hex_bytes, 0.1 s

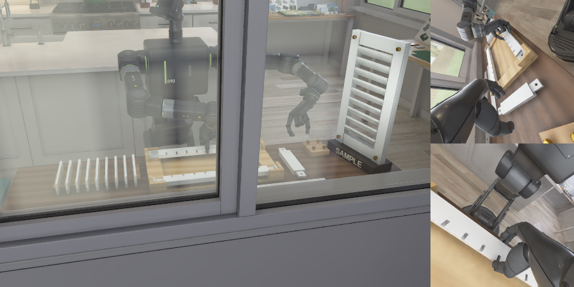R -33 829 1620, 3 100 -7, -24 7 97, 40, tips 15 18 125, 24 73 126, 6 73 126, -10 43 56, -22 42 51. L 374 750 1623, 14 92 -36, 94 0 35, 61, tips 15 -9 124, 24 -85 126, 6 -85 125, -10 -40 66, -22 -39 60. Base. Camera 1653, 1 45 89, 100 -1 0

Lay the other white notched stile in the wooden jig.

7FC7F47C08008008009078007F27FB80180F7FE80080080080080080080080080079475A89B82986C8725CE800800800800800800800800800800800800800800800800800800
